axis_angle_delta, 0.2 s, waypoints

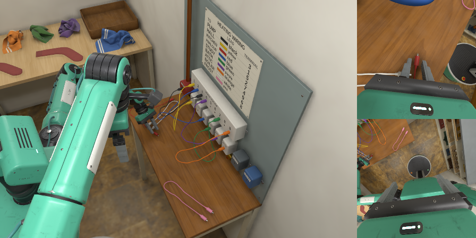R 349 5 1533, 0 0 -100, 0 -100 0, 110. L 442 612 832, 39 -48 -79, -78 -63 0, 28. Base. Camera 417 -467 2110, 10 66 -74, 99 -16 -1

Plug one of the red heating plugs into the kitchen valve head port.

right position: -0.1 0.0 0.0; rotation: 0.66 -0.75 -0.01 0.1
left position: 0.3 -0.5 -1.8; rotation: 0.40 -0.30 -0.87 0.1
base: 0.0 0.0 0.0
